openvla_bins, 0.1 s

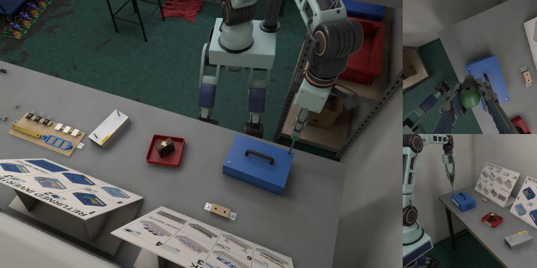R 269 -25 743, 6 54 84, -49 75 -44, 30. Base. Camera 875, -5 -53 -84

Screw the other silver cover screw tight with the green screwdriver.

128 128 127 125 106 95 0 128 128 128
